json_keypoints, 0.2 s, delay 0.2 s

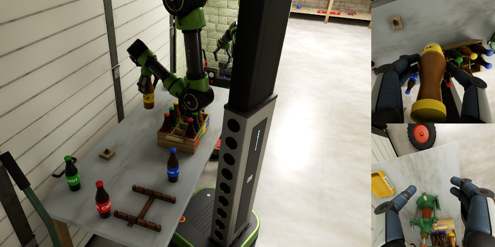R 446 -579 243, 0 0 -100, -97 -24 0, 68, tips 0 -43 145, 12 42 147, -12 42 147. L 353 168 341, 9 0 -100, 4 -100 0, 46, tips 0 31 145, 12 -33 146, -12 -33 146. Base. Camera -654 1039 1040, 54 -62 -56, -74 -67 2
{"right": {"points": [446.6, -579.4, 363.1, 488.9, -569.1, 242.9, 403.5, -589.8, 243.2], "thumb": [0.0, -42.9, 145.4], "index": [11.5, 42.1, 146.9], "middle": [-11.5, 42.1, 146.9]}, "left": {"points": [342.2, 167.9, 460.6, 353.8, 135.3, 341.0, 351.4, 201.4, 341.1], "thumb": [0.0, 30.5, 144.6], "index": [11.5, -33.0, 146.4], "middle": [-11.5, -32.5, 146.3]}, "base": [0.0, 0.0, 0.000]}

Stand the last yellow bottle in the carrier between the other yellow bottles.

{"right": {"points": [446.5, -579.6, 363.0, 489.0, -569.3, 242.9, 403.4, -590.1, 243.1], "thumb": [0.0, -43.2, 145.4], "index": [11.5, 42.5, 146.9], "middle": [-11.5, 42.5, 146.9]}, "left": {"points": [347.9, 33.9, 497.0, 347.2, 8.0, 377.1, 352.5, 59.3, 377.0], "thumb": [0.0, 4.8, 135.3], "index": [11.5, -10.7, 140.5], "middle": [-11.5, -10.3, 140.5]}, "base": [0.2, 0.0, 0.000]}
